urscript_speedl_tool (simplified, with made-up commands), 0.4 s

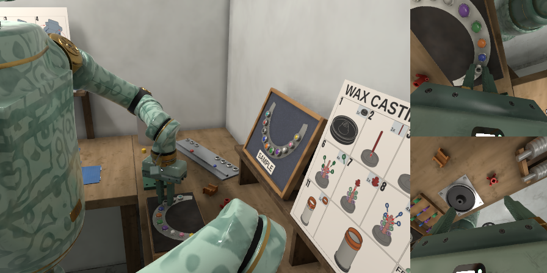R 35 432 252, 0 100 0, -6 0 -100, 110. L -105 520 770, -1 100 -1, -94 0 35, 17. Base. Camera 1394, 0 39 92, 100 -1 0

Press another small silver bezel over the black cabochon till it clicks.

right: speedl(in_tool([0.000, 0.000, 0.000, 0.00, 0.00, 0.00]), a=5)
right: rq_move(0)
left: speedl(in_tool([0.002, -0.008, 0.001, 0.00, 0.00, 0.00]), a=5)
left: rq_move(255)
set_base([0.000, 0.000, 0.000])
